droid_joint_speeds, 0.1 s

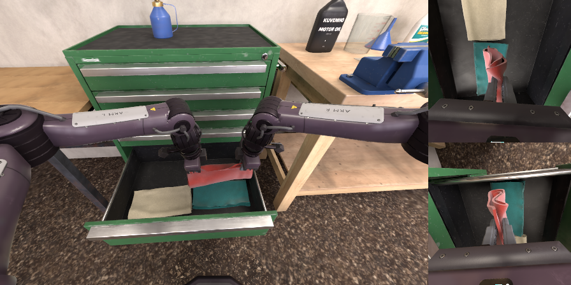R joints 104 32 -111 96 -65 1 61, 545 -111 602, 21 9 -97, -98 -5 -21, 11. L joints 97 26 -102 94 -71 -4 70, 536 63 600, 22 -8 -97, 98 5 21, 9. Torso joints 395. Base. Head 0 43. Camera 138 0 1111, 73 0 -69, 0 -100 0

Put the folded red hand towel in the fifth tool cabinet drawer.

[-0.07, -0.09, -0.04, -0.33, 0.10, 0.04, -0.27, 0.94, -0.07, -0.15, -0.04, -0.42, 0.09, 0.06, -0.26, 0.95, 0.001, 0.000, 0.000, 0.00, 0.00, 0.00]
